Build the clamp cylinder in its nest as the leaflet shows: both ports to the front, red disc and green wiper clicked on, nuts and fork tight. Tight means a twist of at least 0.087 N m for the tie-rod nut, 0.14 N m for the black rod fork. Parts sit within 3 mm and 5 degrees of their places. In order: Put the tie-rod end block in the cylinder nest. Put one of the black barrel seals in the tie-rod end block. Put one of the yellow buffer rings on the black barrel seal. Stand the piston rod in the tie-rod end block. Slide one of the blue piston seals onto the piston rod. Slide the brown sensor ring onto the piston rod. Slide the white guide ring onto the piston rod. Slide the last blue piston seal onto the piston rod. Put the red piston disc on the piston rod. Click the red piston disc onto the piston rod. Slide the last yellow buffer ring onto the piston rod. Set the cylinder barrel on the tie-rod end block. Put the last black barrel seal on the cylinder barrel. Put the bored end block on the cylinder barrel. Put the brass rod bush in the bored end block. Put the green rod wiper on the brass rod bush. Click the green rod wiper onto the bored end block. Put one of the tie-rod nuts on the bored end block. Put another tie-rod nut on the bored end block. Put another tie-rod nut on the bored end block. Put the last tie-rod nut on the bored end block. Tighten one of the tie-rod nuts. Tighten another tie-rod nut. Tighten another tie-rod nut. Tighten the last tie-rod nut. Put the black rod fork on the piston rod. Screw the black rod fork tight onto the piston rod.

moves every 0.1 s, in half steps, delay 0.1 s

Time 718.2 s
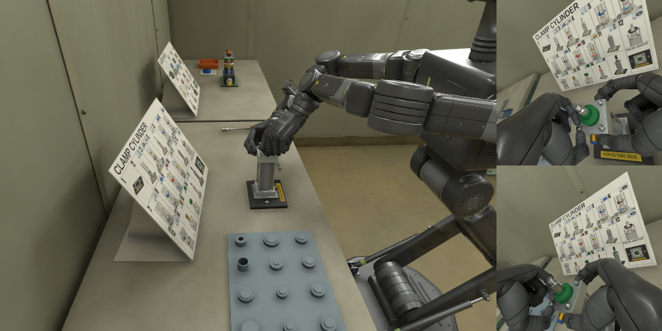C532 R511614460509534407400501491052t515513624i524580625m506580625r490543556l478541551e577578567 L518614449500600501581500559002t518466605i519440607m506457568r490458560l479460554e566552391

L504500500498402499500
L505500498498412499500i499499501
L505500498498446499500
L503500497500478500500i500498501
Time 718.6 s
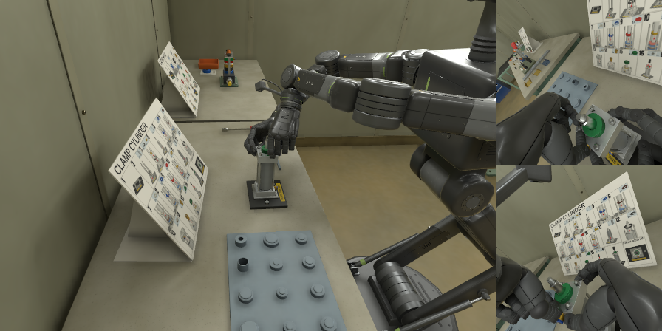C532 R511615460509534406400501491052t515513624i524580625m506580625r490543556l478541551e577578567 L518614450500600500529500596002t518466605i519440607m506457568r490458560l479460554e565556406

hold
hold
L502474490
L503450484500502500500i500498502
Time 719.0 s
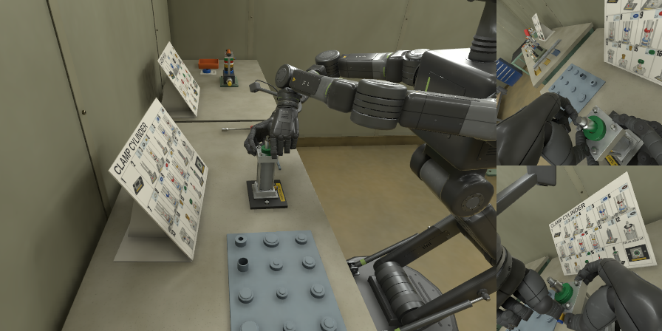C532 R511614460509534407400501491052t515513624i524580625m506580625r490543556l478541551e577578567 L519614450500600500520500598003t518466605i519440607m506457568r490458560l479460554e565557408

L500444480500512500500i500499500m500500502r500500502l500500502
L496456483500524500500t499501501i499500500m500500504r500502503
L494472489500534500500i499501499m500500505r500502503
L492484494500538500500t499501501r500501503l500500502e507464475
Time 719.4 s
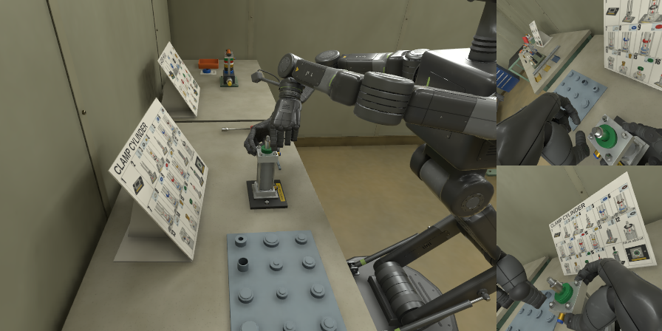C532 R511615460509534407400501491052t515513624i524580625m506580625r490543556l478541551e577578567 L518605447500600500528500596004t518466605i519438608m506457570r490459562l479460556e566552404

L493492497500540500500m500500502e507466473
R503496499 L492492499500540500500t500501500r500500502l500500502
L494496499500540500500m500500501r500500502
L492496499502540501500
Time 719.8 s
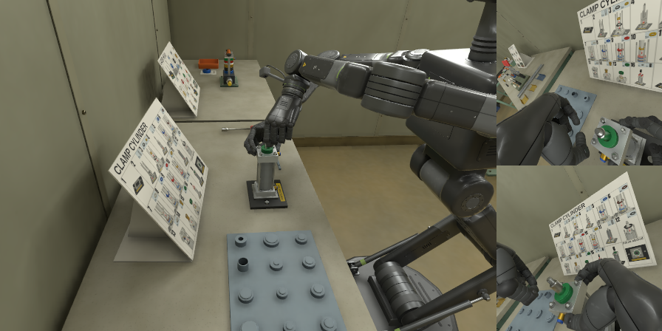C532 R511615460509534406400501491052t515513624i524580625m506580625r490543556l478541551e577578567 L516603446500600500553500585005t517467606i518438608m506457573r491460565l479460558e567546398

L492496499502540501500l500501501
L491498501500538500500
L493498501500538500500
L491498501500540500500
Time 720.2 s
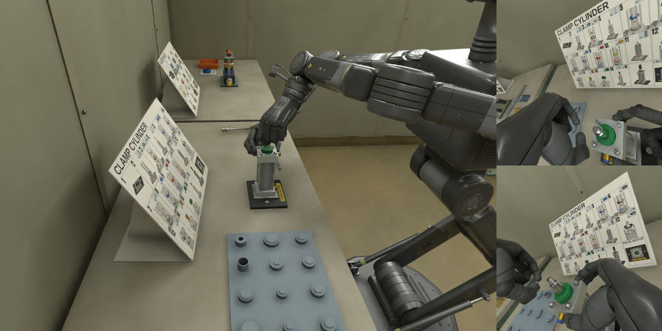C532 R511615460509534407400501491052t515513624i524580625m506580625r490543556l478541551e577578567 L514603446501600500574500567005t517467606i518438608m506457574r491460566l478461559e567546392

L492498499502540501500
L492498499502540501500
L493498501502540501500
L493496501500538500500
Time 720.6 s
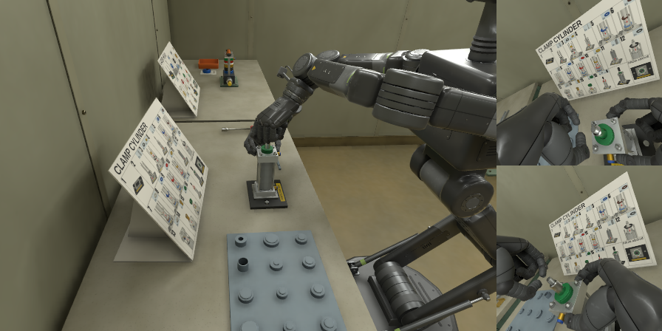C532 R511615460509534407400501491052t515513624i524580625m506580625r490543556l478541551e577578567 L512603447501600500590499543005t518467606i518438608m506457574r491460566l478461559e568546386

Rt505537490 L493498501500538500500
L491498501502540501500
L492500499502540501500
L492500499502540501500
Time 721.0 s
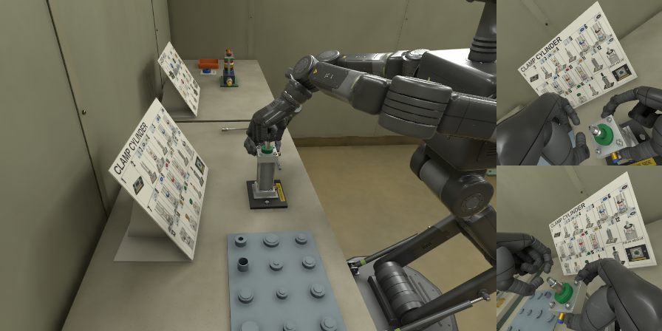C532 R511615460509534407400501491052t515513624i524580625m506580625r490543556l478541551e577578567 L510603447501600500599499517005t518467606i518438608m506457574r491460566l478461559e569548380

L493504501500538500500
L491510501500536500500
L496528500500530500500e502518486
L499542497502520501500
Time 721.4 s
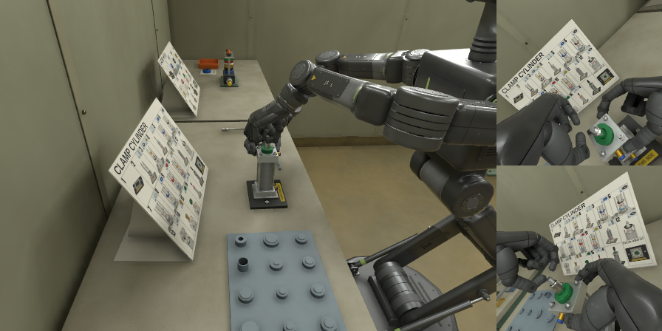C532 R511615460509534407400501491052t516513624i524580625m506580625r490543556l478541551e577578567 L508604448501600500599499490005t518467606i518438608m506457574r491460566l478461559e570551375

L501534498
L503514499
L503498499500500500500
hold
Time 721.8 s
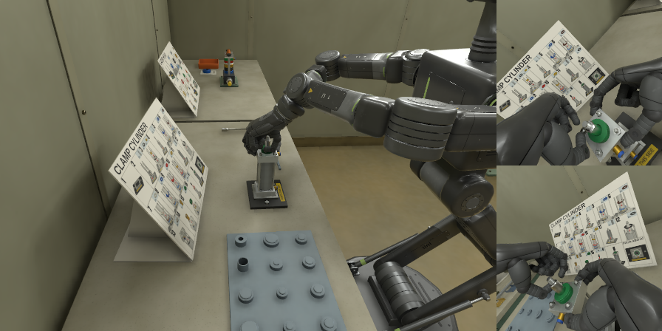C532 R511615460509534407400501491052t516513624i524580625m506580625r490543556l478541551e577578567 L507611448501600500598499481005t518467606i518438608m506457574r491460566l478461559e570554374

hold
L501504498
L501510498501502503500
L503516499
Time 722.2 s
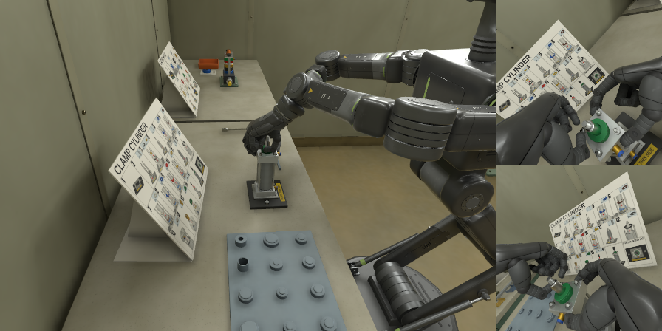C532 R511615460509534407400501491052t516513624i524580625m506580625r490543556l478541551e577578567 L507611448501600500598499481005t518467606i518438608m506457574r491460566l478461559e570555374

L503514497
L503508497
hold
hold
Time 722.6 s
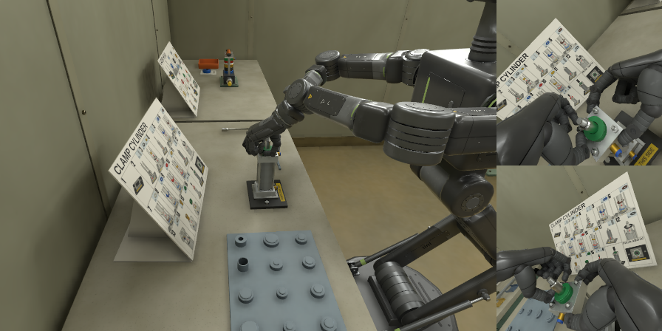C532 R511615460509534407400501491052t516513624i524580625m506580625r490543556l478541551e577578567 L507614448500600500598500480005t518467606i518438608m506457574r491460566l478461559e570556373

L503498499500498500500t500495500i501505500
hold
L503498499500504500500i500502500
L503498499500512500500t500502500
L503500499500534500500t501496497i501507496m500500499r500500498l501500499
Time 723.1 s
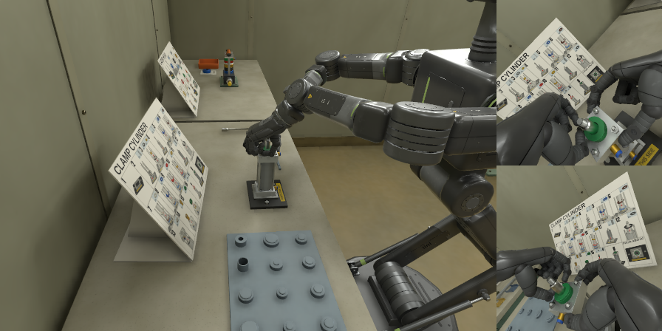C532 R511615460509534407400501491052t516513624i524580625m506580625r490543556l478541551e577578567 L507614448500600500598500480001t517464606i518440609m506457574r491460566l478461559e570556373

L503500499500556500500t502490494i503513492m500500497r500500497l501500497
L503498499500568500500t502485491i504517489
L504498502500566500500t501486492m500500497r500500497e503520488
Rt504538490m499483496 L505498504502544501500t500486492i503518489m500500497r500500497l500500498
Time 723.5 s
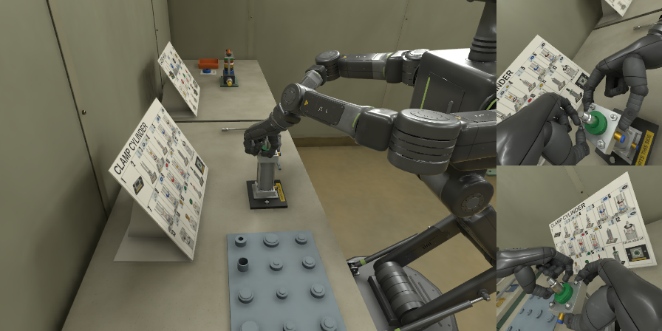C532 R511615460509534407400501491052t515513624i524579625m506580625r490543556l478541551e577578567 L506614447500600500586500450001t519464605i519439609m506457572r491460564l479461557e571559369

L505498504502520501500i504518489m500500497l500500498
Lm500500497r500500497l501499498
Lt500486492m500500497r499500497l501499498
Lm500500497l500499498
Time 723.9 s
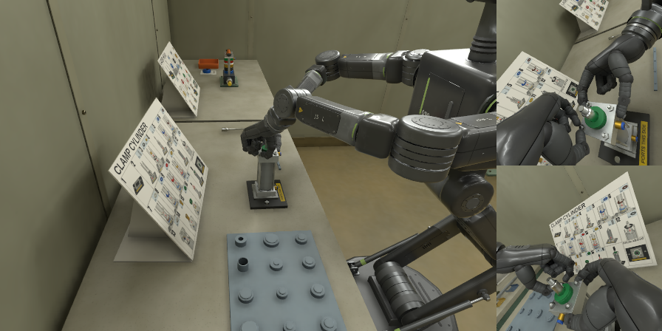C532 R512614460509534407400501490052t515512624i524579625m505579625r490543556l478541551e577578567 L506614447500600500575500434000t519464605i518440609m507457568r491460561l479460555e572561368

Lm500500497r500499498l500500498
Lm500500497r500499498l500499498
Lm500499498
Lr500499499l500499499
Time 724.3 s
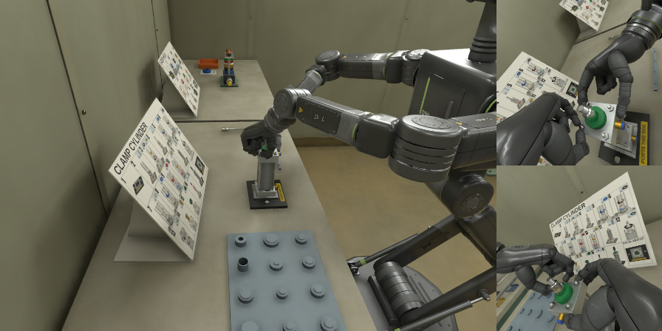C532 R512614460509534407400501491052t515512624i524579625m505579625r490543556l478541551e577578567 L506614447500600500575500434000t519464605i518440609m507457564r490459557l479459552e572561368

Li504518488m500499499r500499499
Lm500499499r499498499
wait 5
Lt499486492
hold
hold
hold
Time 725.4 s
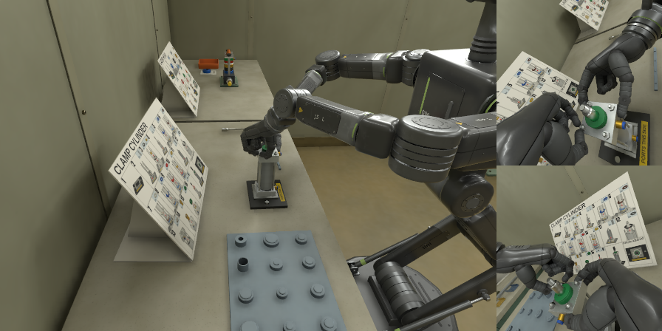C532 R512614460509534407400501490052t515512624i524579625m505579625r490543556l478541551e577578567 L506614447499600500575500434000t516463605i518442608m507455563r490458556l478459551e572561368

Lt503486493
Lt504487493
hold
hold
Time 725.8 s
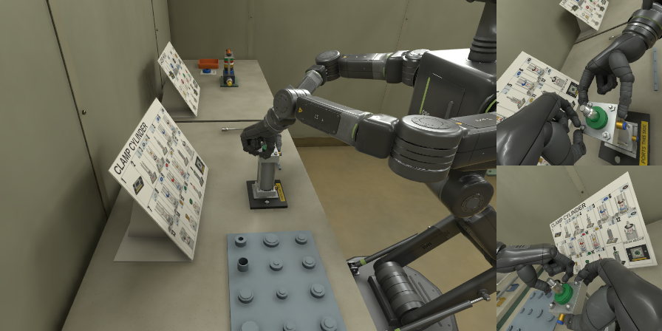C532 R512614460510534407400501490052t515512624i524579625m505579625r490543556l478541551e577579567 L506614447500600500575500434000t515462605i518443608m507455562r490458556l478459551e572561368

hold
hold
L510500507501528498500t504488493i503516490
L508500506500554500500t504490494i503513493m500499499r500499499l500499499
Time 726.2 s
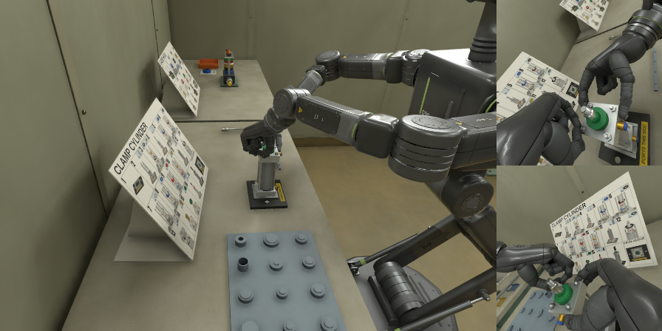C532 R512614460510534407401501490052t514512624i524578625m505579625r490543556l478541551e577579567 L506614447500600500575501434000t516457603i519447605m507455562r490458556l478459551e572561368

L508500506500570500500
L509502504500568500500t504489494m499500500
L509502504501548498500t503494496i502508495m500502503r500501502l500501501
Lt502503501i500499500m500504506r500502506l501502505
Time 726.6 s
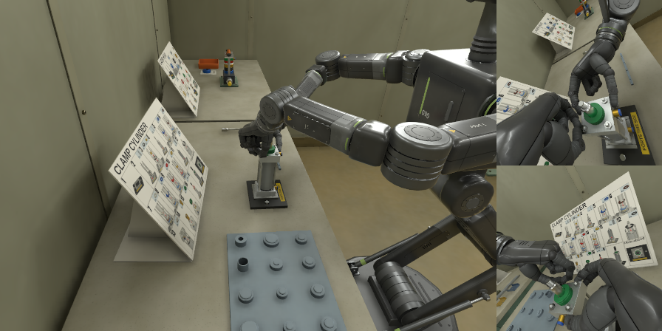C532 R512614460510534407401501490052t514511624i524578625m506579625r490543556l478541551e577579567 L505613448499600500543501410000t516457604i519447606m506454562r490457555l478458550e570567371

L511502500t502510503i499492502m500501511r500501507l501504506
L512502498498494499500i499491502r500502508l501502505e502492494
L510502498498468499500t503511504m500499506r500501505e509478480
L508502497500438500500t504508502i499495501l500500502
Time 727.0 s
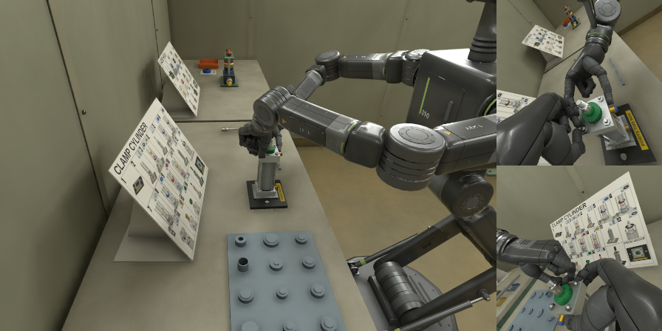C532 R512614460510534407401501490052t514512624i524578625m506579625r490543556l478541551e577579567 L506614448500600501536500407000t515463605i519442607m506457572r490459562l479461556e570568373

L503500497499420502500t501502500m500500501r500500502
L503500497499418502500i499497501m500500501r500500501l500500502
L505500498500416500500t499500500e497496507
L505500498500408500500t499497499i500502500m500500499r500500499e491516520
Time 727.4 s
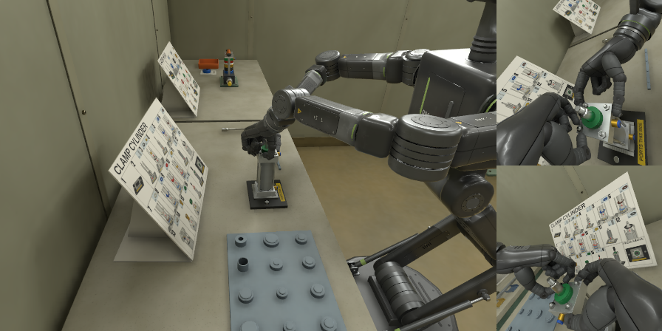C532 R511614460509534407400501491052t515512624i524579626m505579626r490543556l478541551e577579567 L507614448500600500575500434006t518469606i518438607m506457574r490460566l478461558e571560369

L503498499500418500500t500494497i501506498m500500497r500500497l501499498
L500498500499452502500t501492497i501507498
Lt500501501i500499501m500500501r500500501l501500501
Li499496502l500500502
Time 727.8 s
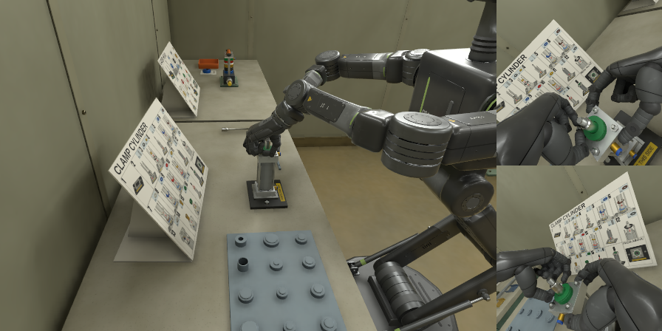C532 R511614460509534406400501491052t515512624i524579626m505579626r490543556l478541551e577578567 L507614448500600500598500479000t518464604i519442606m506457572r490460564l479460557e570561373

L503498497t500504502i499495502
Li500498501l500500501
Rt504531494i499485498m500487497 L503496499m500500501
Rt501512499i500494499m500495499 L503484497
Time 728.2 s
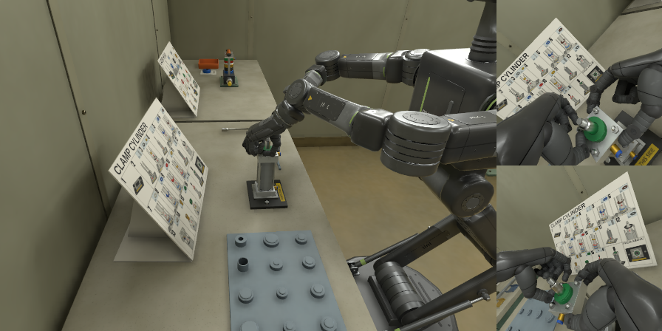C532 R511614460509534407400501491052t515512624i524579626m505579626r490543556l478541551e577578567 L507614448500600500598500480005t518467606i518438608m506457574r490460566l479460559e570561373

Rt500499500i500501500m500501500 L505466493
Rt500499500i500501500 L506446485
Rt500498500i500502500m500501500 L506438476t500499500
Rt500498500i500502500m500502500 L504456480
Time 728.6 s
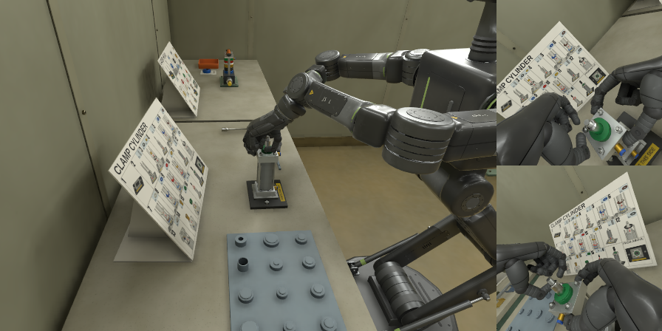C532 R511614460509534406400501491056t515510624i524581626m505581626r490543556l478541551e577578567 L507608447500600500598500480006t518468606i518438608m506457574r490460566l479461560e570559372

Rt500495500i500505500m500505500r500499501l500500501 L503480488
Rt500492500i500509500m500511500r500498504l500500503 L502496496
R501498503t500491500i500510500m501511500l500499503
R501494524t500495500i500506500m501506500r500498506l501498506
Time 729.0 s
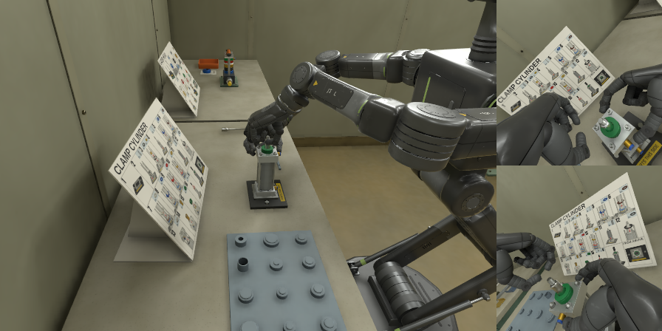C532 R511614460509534406400501491066t515506625i524586626m505586626r490542557l478541552e577578567 L508603444500600500598500480005t518467606i518438608m506457574r490460566l479461560e571556370

R500488552r500500504l500499503
R500486572r500500503l500500503
R500486572r500500502l500500502
R501490548r500500502
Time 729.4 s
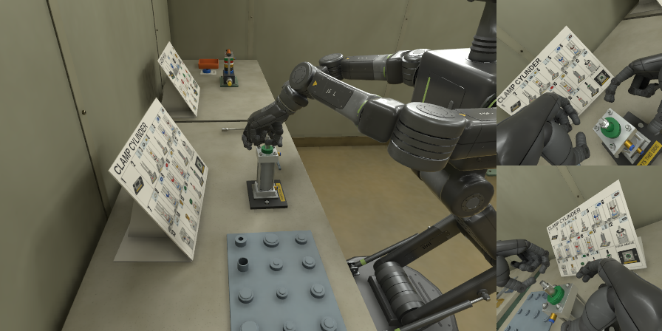C532 R511613469509534407400501491077t515501625i524592626m506593626r490541563l478540557e583583572 L507603444500600500598500480005t518467606i518438608m506457574r490460566l479461560e571556370

R501494518r500500502
Rt500501500r500500502l501500501
hold
hold
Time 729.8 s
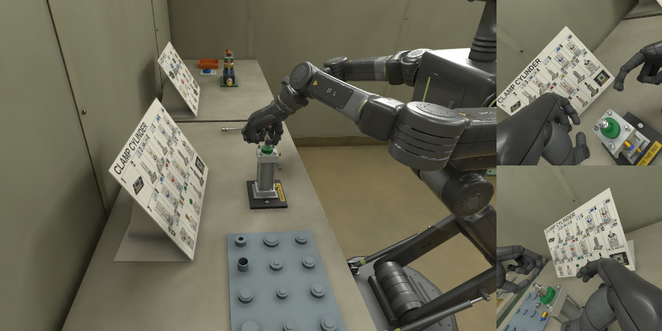C532 R511612475509534407400501491077t515501624i524592626m506593626r490541565l478540559e588585575 L507603444500600500598500480005t518467606i518438608m506457574r490460566l479461560e571556370

Ri500501500m500499499
R503496499t500497500i498504500m499488497
Rt500492500i495509500m498468485
Rt500489499i493511498m499455462l500499500
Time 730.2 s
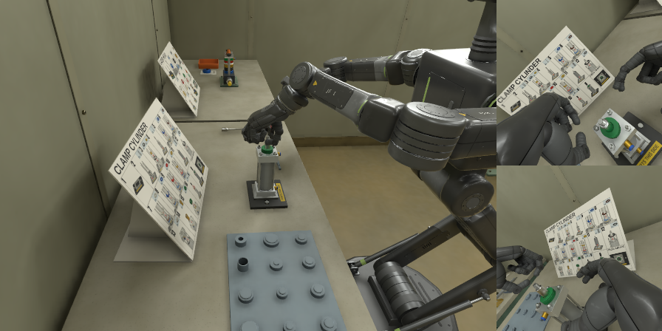C532 R510612475509534406400501491075t515500625i523595626m506586624r490541566l479540559e588585575 L507603444500600500598500480005t518467606i518438608m506457574r490460566l479461560e571556370

Rt500490499i493509498m501465456
Rm501483468
Rt500497499
Rm500499494
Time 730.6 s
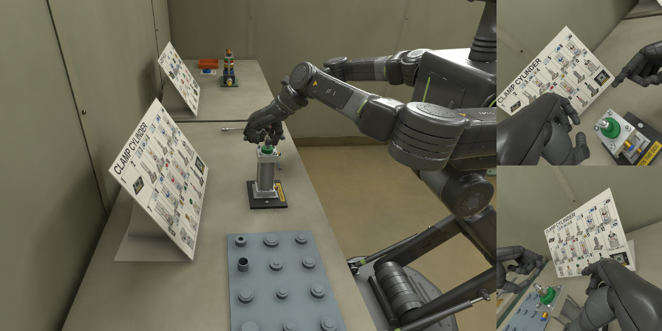C532 R510612475509534406400501491071t515489623i515605624m506544579r490541566l479539559e588585575 L507603444500600500598500480005t518467606i518438608m506457574r490460566l479461560e571556370

Rm500500496
hold
hold
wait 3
R504502517507488509500t500504501i500496501e510518502 L510504482513496499500t500502500i499498500
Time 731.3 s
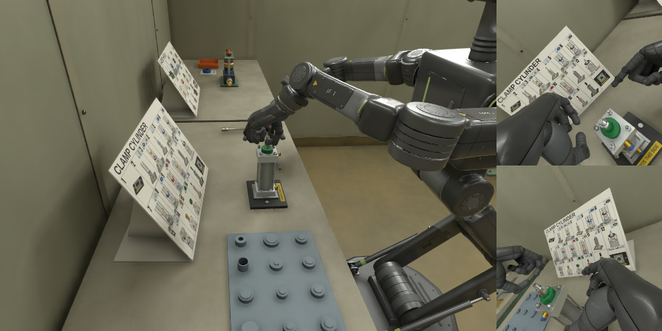C532 R510612475509534406400501491072t515488623i515606624m506544575r490541566l479539559e588585575 L507603444500600500598500480005t518467606i518438608m506457574r490460566l479461560e571556370

R505506539512476518500e518534503 L518510468529494497500t500503500i499497500
R508508551514470523500 L522514459536492496500t500506500i499495500
R510506552514468523500t500504501i500496501 L524512460538490499500t500503500i500498500
R508506551514468523500i500497501 L523512462536490498500t499506500i499495499e544532432
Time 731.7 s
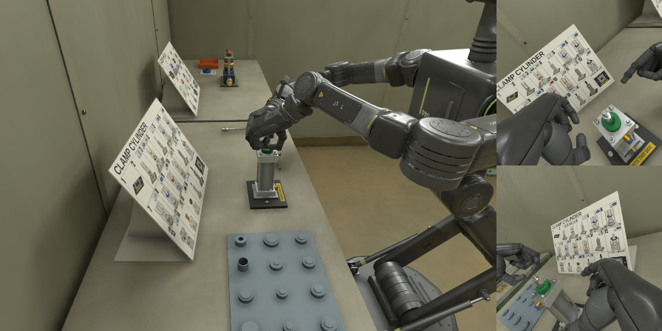C532 R511614482517541411403492478067t515491624i515602625m506544575r490541566l479539559e590590575 L510605440501599515599501484009t518470606i517435608m506457574r490460566l479461560e576561360

R508506551514468523500t500505501i500495501 L523514462536490498500t500502500i500498500
R509506550514470523500t500505501i500495501m500500499 L521514461536492496500t499507501i499493500
R509508550514470523500t500512502i500488502m501500497r500500498l500501498 L521516461536492496500t500502500i500498500
R509506550514468523500t500503500i500498500m501500500r500500501l500500501 L521514461536492498500t499507501i499493500
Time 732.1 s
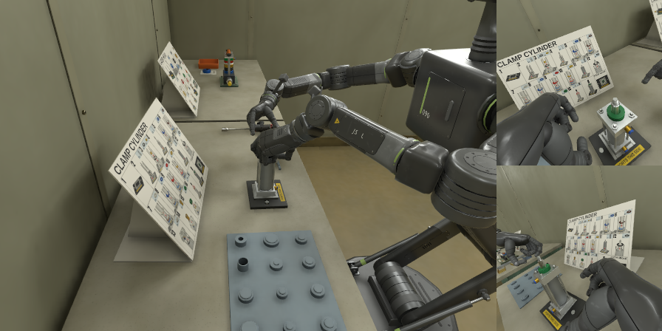C532 R513616493528554420413480456059t515496625i515597626m506544575r490541566l479539559e591592575 L514608433500592540600503492016t517475607i517431608m506457574r490460566l479461560e585569347

R509506550514468523500t500506501i500494501m500500499r500500499l500501500 L523518462536490498500t500502500i500498500
R510506548515468522500t500495499i500505499m500500501r500500501l500500501 L522516464536490498500t498507500i499493500
R510506548515470522500t500500499i500500499 L522516464536490496500t500502499i500498500
R509506550515470522500t500498499i500502499 L524516465538492499500t499507503i499494503
